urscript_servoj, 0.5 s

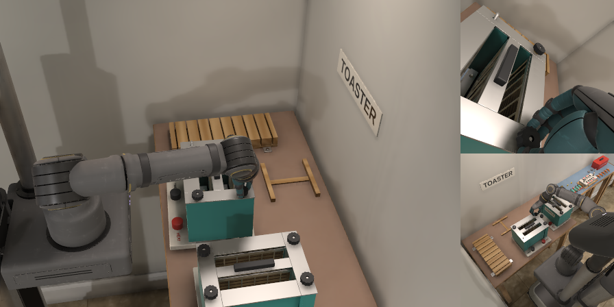R joints -91 -49 -89 102 -17 64 -64, 440 -64 168, 0 -1 -100, 41 91 -1, 18, tips 12 24 104, 18 56 105, 3 55 104. Torso joints 531. Base. Camera 272 -900 1009, 13 75 -65, 99 -16 0
servoj([-1.5901, -0.8621, -1.5457, 1.7734, -0.3026, 1.1217, -1.1181])
rq_move(197)
set_thumb([0.012, 0.024, 0.104])
set_index([0.018, 0.056, 0.105])
set_middle([0.003, 0.055, 0.104])
set_torso([0.531])
set_base([0.000, 0.000, 0.0000])

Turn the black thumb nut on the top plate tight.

servoj([-0.6969, -0.2751, -0.8466, 2.1957, -0.2665, 0.4963, 0.0455])
rq_move(244)
set_thumb([0.014, 0.040, 0.098])
set_index([0.017, 0.044, 0.102])
set_middle([0.003, 0.049, 0.103])
set_base([0.000, 0.000, 0.0001])
